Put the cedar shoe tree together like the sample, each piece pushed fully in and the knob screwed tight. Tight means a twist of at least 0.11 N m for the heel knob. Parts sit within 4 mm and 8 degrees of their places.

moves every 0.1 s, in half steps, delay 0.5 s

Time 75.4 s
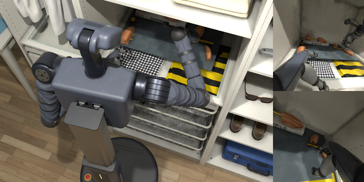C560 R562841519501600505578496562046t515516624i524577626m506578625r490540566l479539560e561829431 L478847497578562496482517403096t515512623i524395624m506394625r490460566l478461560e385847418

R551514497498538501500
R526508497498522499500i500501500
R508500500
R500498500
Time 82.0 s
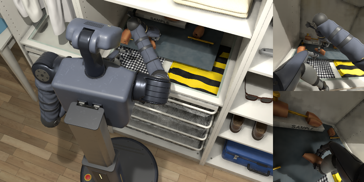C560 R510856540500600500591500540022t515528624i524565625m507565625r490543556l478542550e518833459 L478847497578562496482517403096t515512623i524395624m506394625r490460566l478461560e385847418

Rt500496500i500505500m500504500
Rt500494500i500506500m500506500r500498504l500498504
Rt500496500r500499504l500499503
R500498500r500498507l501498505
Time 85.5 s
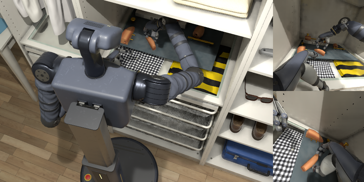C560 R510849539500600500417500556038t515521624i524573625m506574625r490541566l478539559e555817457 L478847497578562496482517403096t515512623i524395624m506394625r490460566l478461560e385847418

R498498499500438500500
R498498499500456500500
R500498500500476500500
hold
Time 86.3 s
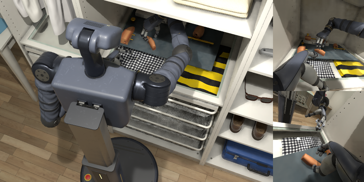C560 R509848539499600500408499462038t515521624i524573625m506574625r490541566l478539559e542802476 L478847497578562496482517403096t515512623i524395624m506394625r490460566l478461560e385847418

R504540501t500505500i500495500m500495500
R504546501i500495500m500495500
R502540501t500504500i500495500m500495500
R500524500t499504500i500495500m500495500
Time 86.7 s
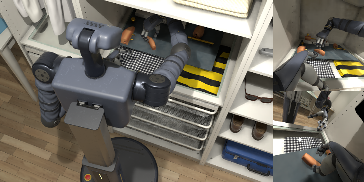C560 R509848539499600500408499461038t515521624i524573625m506574625r490541566l478539559e541802476 L478847497578562496482517403096t515512623i524395624m506394625r490460566l478461560e385847418

Rt499504500i500495500m500495500
Rt500502500i500499500m500499500
Rt501507498i499498499m500498499r500500499l501500499
Rt501513496i499496498m500496497r500500497l501500497
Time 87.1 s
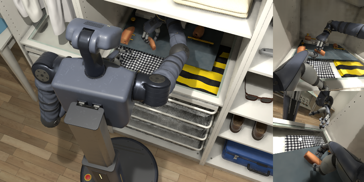C560 R510856539500600499408500461028t516525624i524568625m506568625r490541566l478539559e539804476 L478847497578562496482517403096t515512623i524395624m506394625r490460566l478461560e385847418

Rt501513496i499494498m500495497
Rt501513497i499493499m500493498r500500497l501500497
Rt501512497i499493498r500500497
R498496501500502500500l500500498
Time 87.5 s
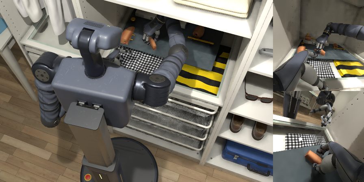C560 R510858539500600500408500461024t515526625i524565626m506566626r490541566l478539559e539804476 L478846497578562496482517403096t515512623i524395624m506394625r490460566l478461560e385847418

R491482504500508500500i499493498r499500497l500500498e511494499
R479470509500518500500
R468474512500536500500r500501497l500501498
R458488515500550500500
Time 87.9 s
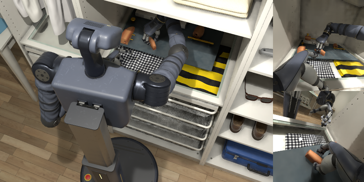C560 R510858539500600500408500461022t515528624i524565626m507566625r491540562l479539556e539804476 L478847497578562496482517403096t515512623i524395624m506394625r490460566l478461560e385847418

R461498514502550501500
R468500512502546501500r499501499l500501499
R465504513500548500500
R461508514500552500500
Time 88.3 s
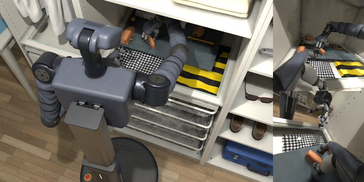C560 R507854541500600499404500471022t515528624i524565625m507565625r490540559l479539553e541805475 L478847497578562496482517403096t515512623i524395624m506394625r490460566l478461560e385847418

R463512513502546501500r500501499l500501499
R470516510502534501500
R484512506
R495504503499504502500
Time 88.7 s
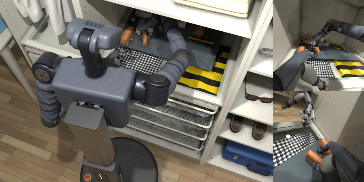C560 R499853544501600500400501507022t515528624i524565625m507565625r490542557l478541552e543811470 L478847497578562496482517403096t515512623i524395624m506394625r490460566l478461560e385847418

R500500500
R500500500502500501500
hold
hold
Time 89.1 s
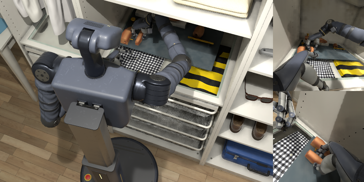C560 R492856546501600500407501536022t515528624i524565625m507565625r490542556l478542551e542815468 L478847497578562496482517403096t515512623i524395624m506394625r490460566l478461560e385847418

hold
R496506501498502499500
R492512500t501509498i499495499m499495498
R492510500500502500500t500503499i500498499m500498499
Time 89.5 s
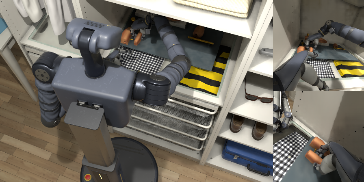C560 R492856547500600500407500536022t515528624i524565625m507565625r490543556l478542551e542815467 L478847497578562496482517403096t515512623i524395624m506394625r490460566l478461560e385847418

Rt500499500i500501500m500501500
Rt500498500i500502500m500503500
Rt500498500i500504500m500504500
Rt500497500i500504500m500504500
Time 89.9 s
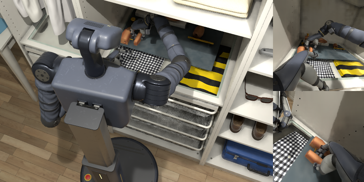C560 R491857547500600500407500537022t515528624i524565625m506565625r490543556l478542551e541815468 L478847497578562496482517403096t515512623i524395624m506394625r490460566l478461560e385847418

Rt500498500m500503500r500500501l500500501
Rr500500503l500498504
Rt500499500i500501500r500499503l501497504
Rl501498504
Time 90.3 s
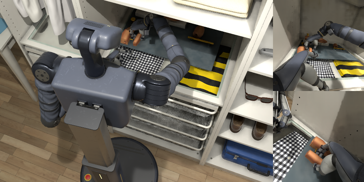C560 R491858547500600500407500538027t515525624i524567625m506568625r490543556l478542551e541816467 L478847497578562496482517403096t515512623i524395624m506394625r490460566l478461560e385847418

Rr500500502
Rr500500502
Rl500500501
R502496501r500500502
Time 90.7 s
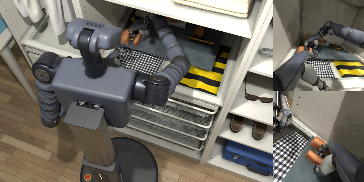C560 R491858547500600500407500538032t515523624i524570625m506571625r490542559l478540554e541816467 L478847497578562496482517403096t515512623i524395624m506394625r490460566l478461560e385847418

R512474501500506500500
R526454503500516500500t500495500i500504500m500505500r500500502l501500501
R557456505500534500500t500487500i500513500m500513500r500500502l501500502
R587470508500550500500t500480500i500520500m500520500
R607482509500562500500t500482500i500518500m500517500r500500502l500500502
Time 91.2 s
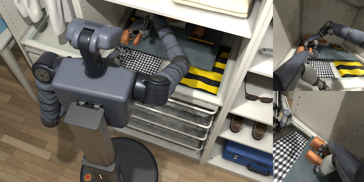C560 R491858547500600500407500538033t515523624i524571625m506571625r490542561l478539557e541816467 L478847497578562496482517403096t515512623i524395624m506394625r490460566l478461560e385847418

R611488510500566500500r500499501e557496458
R613492511500566500500r500499501
R609492510500564500500r500499501
R597492510500556500500
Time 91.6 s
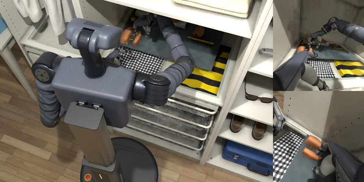C560 R502849548500600500419500558058t515511624i524584626m506584625r490542564l479539558e549815463 L478847497578562496482517403096t515512623i524395624m506394625r490460566l478461560e385847418

R585492509500550500500
R585494509500550500500
R591494509501554498500
R601492509501560498500
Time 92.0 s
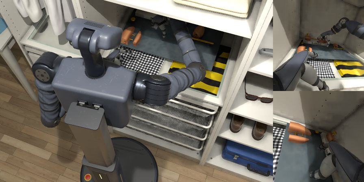C560 R526847550500600500455500590079t515500624i524594625m506593625r490541565l478539560e560814455 L478847497578562496482517403096t515512623i524395624m506394625r490460566l478461560e385847418

R609492510498564499500
R613490513500566500500
R607492511501564498500
R589492510501552498500
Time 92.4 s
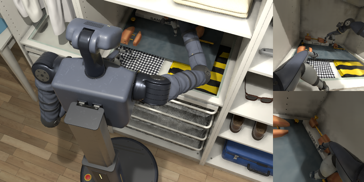C560 R545846552500600500493500600079t515500624i524594625m506593625r490540566l478539560e564813451 L478847497578562496482517403096t515512623i524395624m506394625r490460566l478461560e385847418

R564494507500538500500
R534496503500522500500
hold
hold
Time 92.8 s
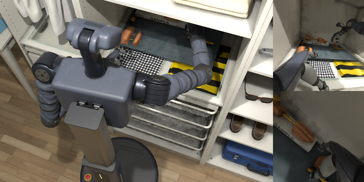C560 R569844554500600500540500592079t515500624i524594625m506593625r490540566l478539560e564811452 L478847497578562496482517403096t515512623i524395624m506394625r490460566l478461560e385847418

hold
hold
R501518502
R501534504499500498500t500505500i500496500m500496500
